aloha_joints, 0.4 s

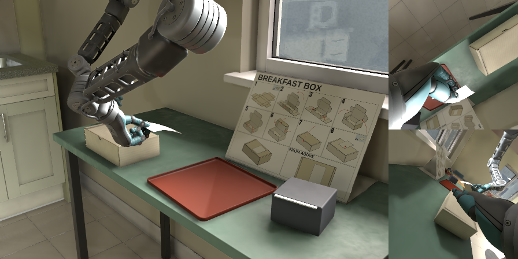R joints -50 42 -5 99 98 -63 -129, 55 -273 888, -6 30 -95, -16 94 31, 29, tips 55 104 75, 26 143 97, 4 153 102, -18 145 97. L joints 21 50 -81 106 78 -77 64, 84 146 963, -97 -23 -13, -13 -2 99, 0, tips 15 -40 124, 24 -51 126, 6 -52 125, -10 -42 56. Torso joints 617. Base. Camera 507 1123 1330, -48 -81 -33, -86 51 0
[0.361, 0.867, -1.409, 1.854, 1.356, -1.347, 1.119, 0.00, 0.015, -0.040, 0.124, 0.024, -0.051, 0.126, 0.006, -0.052, 0.125, -0.010, -0.042, 0.056, -0.878, 0.739, -0.082, 1.727, 1.706, -1.103, -2.247, 0.31, 0.055, 0.104, 0.075, 0.026, 0.143, 0.097, 0.004, 0.153, 0.102, -0.018, 0.145, 0.097, 0.617, 0.000, 0.000, 0.000]

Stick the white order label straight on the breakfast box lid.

[0.412, 0.598, -1.454, 1.758, 1.283, -1.399, 1.274, 0.00, 0.016, -0.049, 0.121, 0.022, -0.047, 0.124, 0.006, -0.049, 0.124, -0.010, -0.042, 0.057, -0.878, 0.739, -0.082, 1.727, 1.707, -1.104, -2.248, 0.31, 0.056, 0.104, 0.074, 0.026, 0.143, 0.097, 0.004, 0.153, 0.102, -0.019, 0.145, 0.097, 0.617, 0.000, 0.000, 0.000]
